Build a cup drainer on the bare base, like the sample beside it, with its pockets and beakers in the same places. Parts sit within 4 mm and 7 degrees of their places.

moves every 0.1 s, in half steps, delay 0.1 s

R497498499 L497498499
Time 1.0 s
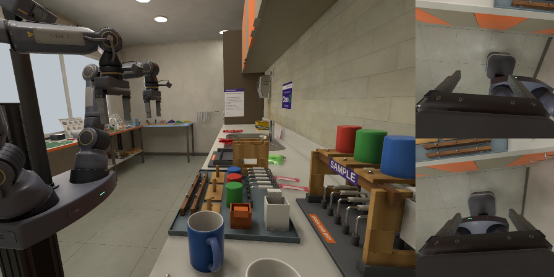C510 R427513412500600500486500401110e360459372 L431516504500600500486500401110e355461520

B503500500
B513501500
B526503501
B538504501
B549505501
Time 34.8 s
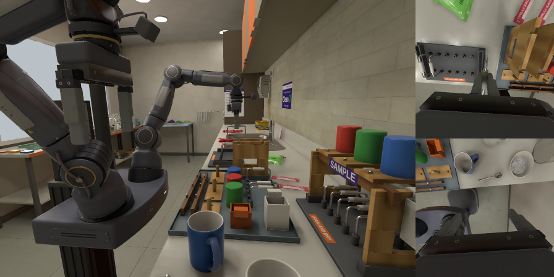C510 R457513336500600500487500401110e383468357 L535537509500600500486500401011e457466517

L486548604
L486550604
L485548602e504516528
L486548604
L484550600
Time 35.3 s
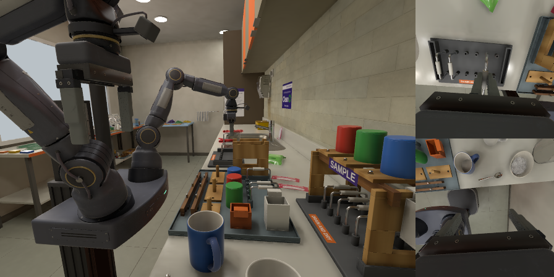C510 R457513336500600500487500401110e383468357 L532549533500600500486500401011e457469522

L489552573
L494552545
L496532519
hold
L497498499
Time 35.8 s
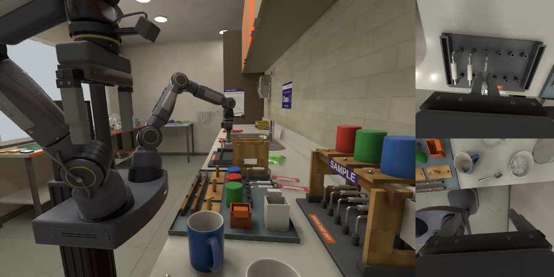C510 R458513337500600500487500401110e383468357 L530561550500600500486500401011e461473527

hold
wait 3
L497498497
hold
hold
hold
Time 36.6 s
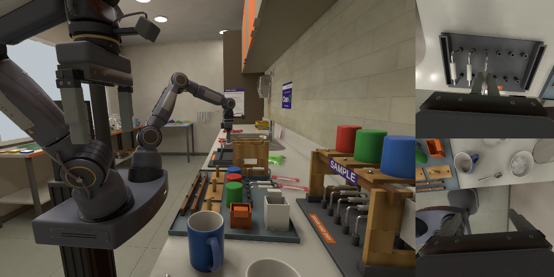C510 R457513337500600500487500401110e383468357 L530561549500600500486500401011e461473527

L498502501500498500500
L498508501
L498516501
L498520501
L498514501
hold
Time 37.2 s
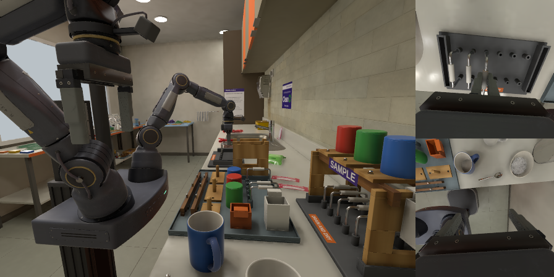C510 R457513336500600500487500401110e383468357 L530565549500600500487500401011e462474528

hold
L497510499
L497520499
L499526498
L499526498
L497518499
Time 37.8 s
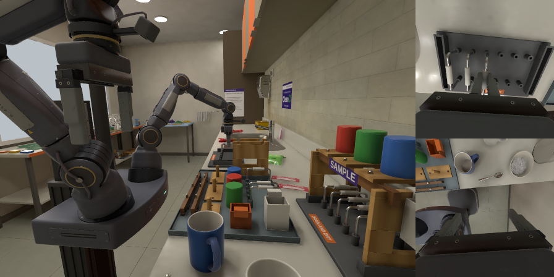C510 R457513336500600500487500401110e383468357 L530568549500600500487500401011e463475528

hold
hold
L497506499498500501510
hold
hold
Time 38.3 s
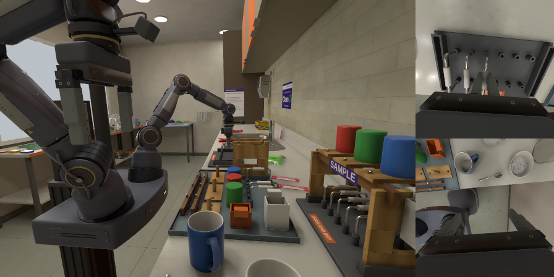C510 R457513336500600500487500401110e383468357 L530569549500600500487500401011e463475528

L497506499500500500500
L499506498
hold
hold
hold
L497470499
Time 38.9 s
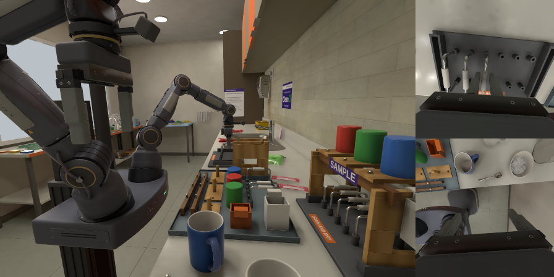C510 R457513337500600500487500401110e383468357 L530570549500600500487500401021e464475528

L497438499500500500503
L500412494
L499404481
L504424447
L507454412
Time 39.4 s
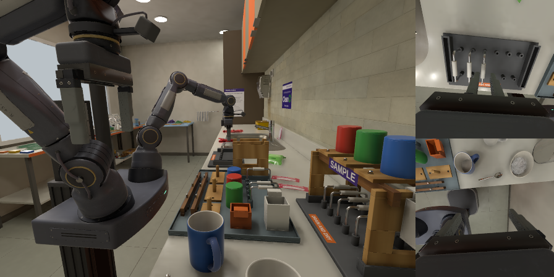C510 R457513337500600500487500401110e383468357 L530552546500600500487500401024e458470524

L511472393
L509474389
L509474388
L509472388
L510474391
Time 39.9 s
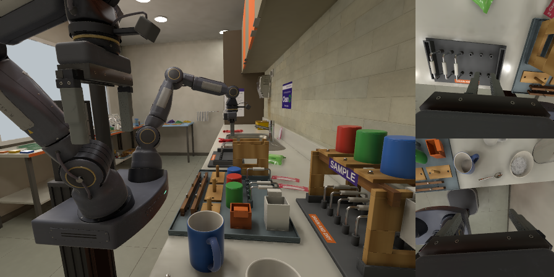C510 R457513336500600500487500401110e383468357 L533545519500600500487500401024e457467518

L512474391
L510476391
L509478389
L509482389
L511486387
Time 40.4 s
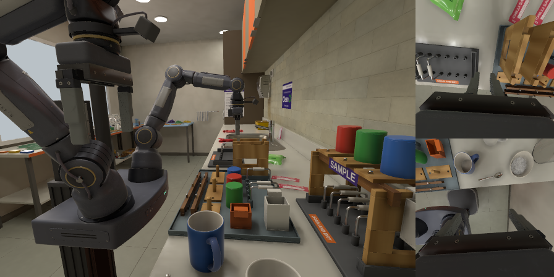C510 R457513336500600500487500401110e383468357 L536539490500600500487500401024e463467511

L511490387e541510467
L511494387
L509500389
L509506389
L510514391
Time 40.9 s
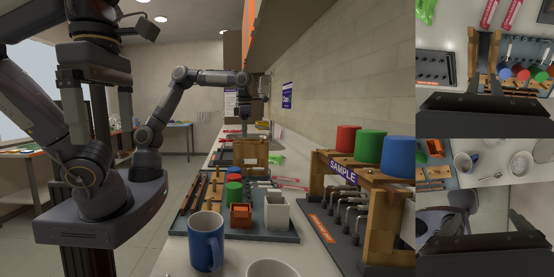C510 R457513336500600500487500401110e383468357 L539538460500600500487500401024e474470500

L509524394
L510532396499502498500
L510538396
L509542398
L509546398
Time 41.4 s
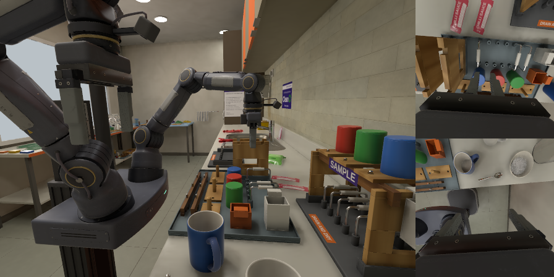C510 R457513336500600500487500401110e383468357 L541545433500600500487500401024e484477482

L510548398
L509548407
L505550430
L503550456
L502532482
